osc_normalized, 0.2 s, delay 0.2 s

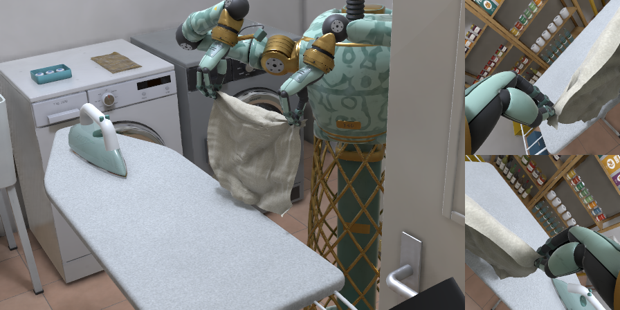R 277 -287 1131, -6 3 -100, 83 -56 -7, 0, tips 12 41 101, 19 46 105, 4 47 103. L 406 -72 1130, 0 0 -100, -75 66 0, 0, tips 15 -32 103, 18 -42 105, 4 -35 104. Camera 1613 223 1642, -85 -30 -42, -31 95 -6

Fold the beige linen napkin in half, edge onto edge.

[0.111, -0.073, -0.088, -0.012, -0.013, -0.001, 1.00, 0.000, 0.000, 0.000, 0.000, 0.000, 0.000, 0.000, 0.000, 0.000, 0.111, -0.070, -0.085, -0.036, -0.080, 0.001, 1.00, 0.000, 0.000, 0.000, 0.000, 0.000, 0.000, 0.000, 0.000, 0.000]
